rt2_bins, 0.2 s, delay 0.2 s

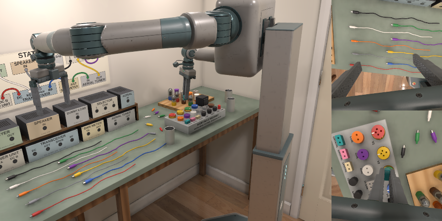R 456 -272 974, 5 7 -100, 79 -61 0, 12. L 653 501 1143, 0 0 -100, 0 -100 0, 128. Base. Camera -340 1255 1577, 49 -79 -37, -86 -51 -3

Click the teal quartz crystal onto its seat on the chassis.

0 109 160 125 129 127 148 255 128 128 128 128 128 128 0 128 128 128
